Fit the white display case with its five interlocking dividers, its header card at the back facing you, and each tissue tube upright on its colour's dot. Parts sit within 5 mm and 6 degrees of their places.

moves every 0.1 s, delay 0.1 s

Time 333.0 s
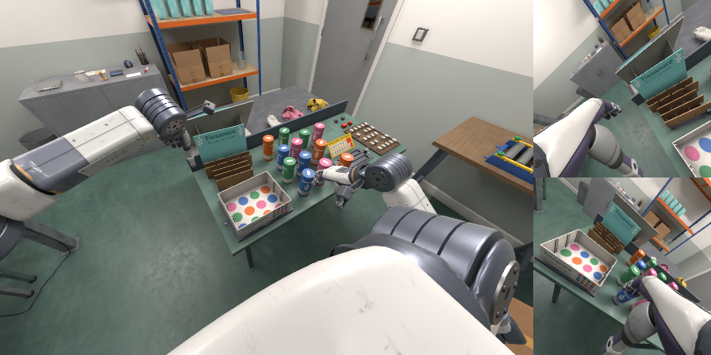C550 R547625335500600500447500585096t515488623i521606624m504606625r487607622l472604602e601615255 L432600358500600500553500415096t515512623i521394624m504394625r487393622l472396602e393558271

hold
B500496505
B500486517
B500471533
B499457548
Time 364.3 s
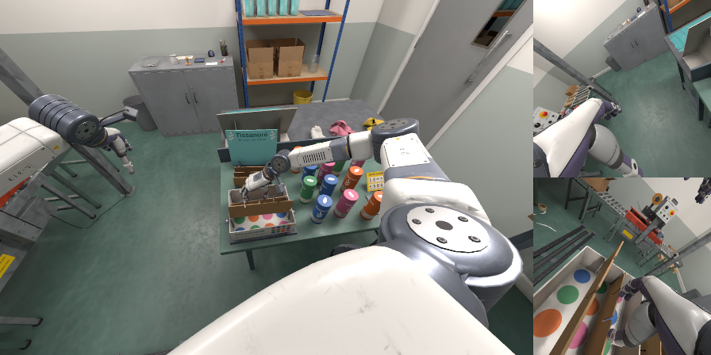C550 R486660356501600500400501494061t515510625i523586625m507587625r490541560l479540554e578573338 L388600351500600500553500415096t515512623i521394624m504394625r487393622l472396602e375558251

R500460500t500494500i500503500m500503500r500500506l500500505
R501455496e514478497
R502456489
R505467478
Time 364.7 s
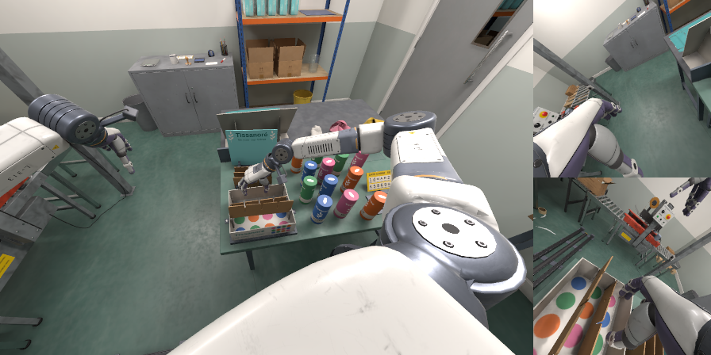C550 R486644354500600501400500494069t515505625i523589625m507589625r490541566l479539559e583566337 L388599351500600500553500415096t515512623i521394624m504394625r487393622l472396602e375558251

R508483466
R509496465
R507503472
R504509484
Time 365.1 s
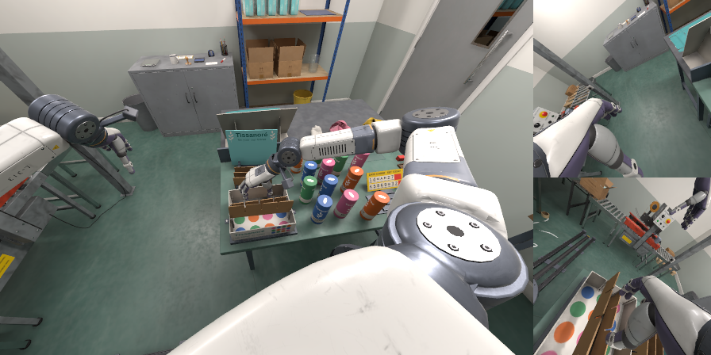C550 R489640342500600501400500494070t515504625i523589625m507589625r490541566l479540559e589564333 L388599351500600500553500415096t515512623i521394624m504394625r487393622l472396602e375558251

R500515493
R498520499
R498523500
R499524500
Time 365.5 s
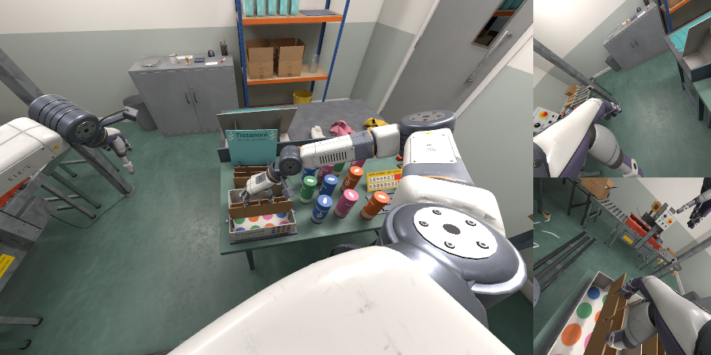C550 R488647340500600501400500494070t515504625i524590625m507590625r490541566l479540559e587567334 L388600351500600500553500415096t515512623i521394624m504394625r487393622l472396602e375558251

R500525500e492507504
R500525501e492506504
R499524501
R499524500t500501499
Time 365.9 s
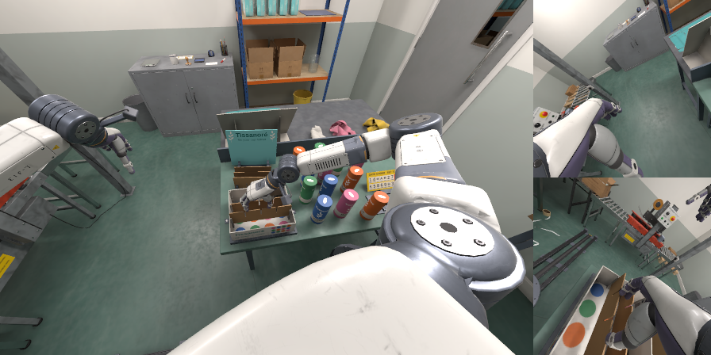C550 R488656340500600500400500494071t515504625i524590625m507590625r490541566l479540559e584570335 L388600351500600500553500415096t515512623i521394624m504394625r487393622l472396602e375558251

R499524500
R500519500
R500511500i501500500
hold
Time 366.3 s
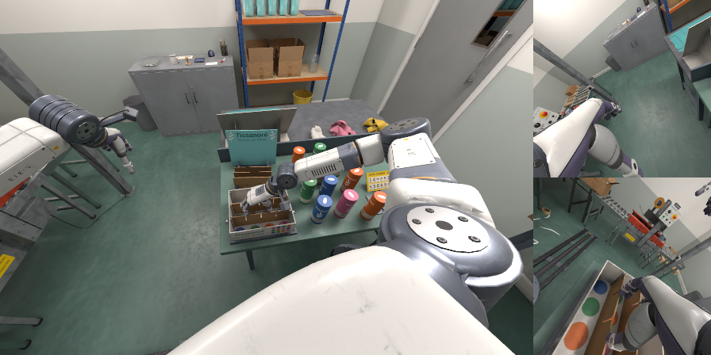C550 R487662340499600501400499494069t515504624i523588625m507590625r490541566l479540559e582572336 L388600351500600500553500415096t515512623i521394624m504394625r487393622l472396602e375558251

Rt500501501
R501506501i501502500
hold
hold
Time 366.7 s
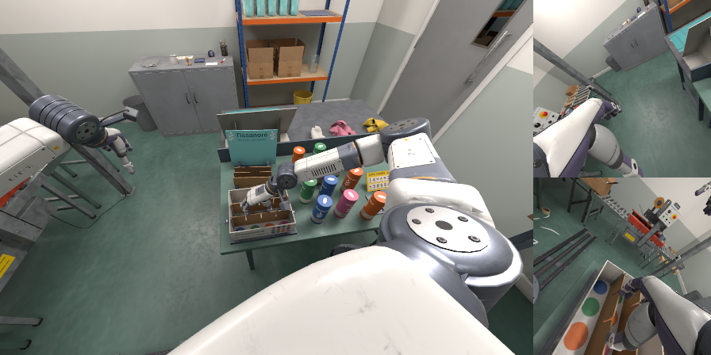C550 R487661340500600501400500494069t515504624i524588625m507590625r490541566l479540559e582572336 L388600351500600500553500415096t515512623i521394624m504394625r487393622l472396602e375559252

Ri500503500
hold
R501504501i500504500
R501493504
R500482508500501500500
R498478514500507501500i500501500
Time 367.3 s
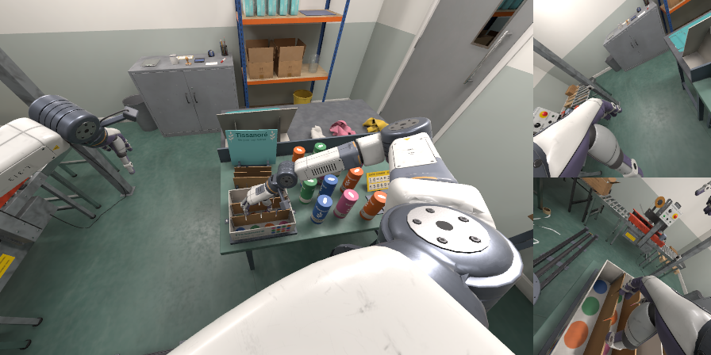C550 R488659341500600500400500495070t515505625i524591625m507590625r490541566l479540559e583571335 L388600351500600500553500415096t515512623i521394624m504394625r487393622l472396602e375558251

R497484517501513502500t500505500i500494500m500494500
R498493520501518501500t500511500i500487500m500488500
R497498523501520501500t500511500i500487500m500488500
R496500527501521501500t500510500i500488500m500488500
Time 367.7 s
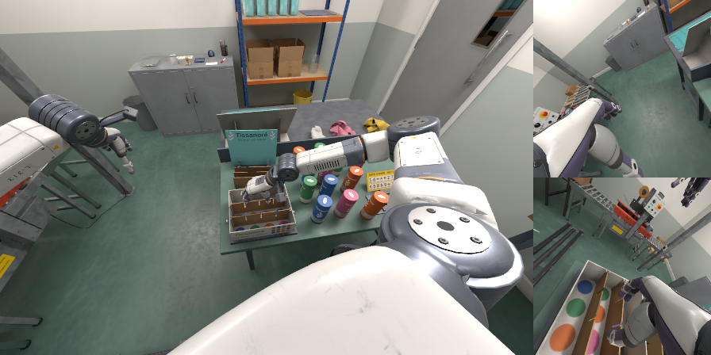C550 R487654349499600502401499516051t515514625i524580625m507579625r490541566l479540559e584571335 L388599351500600500553500415096t515512623i521394624m504394625r487393622l472396602e375558251

R496501528502521502500t500509500i500488500m500488500
R496501528502521502500t500509500i500488500m500488500
R496501528501521501500t500510500i500489500m500494500
R496500529501521501500t500509500i500495500m500494500
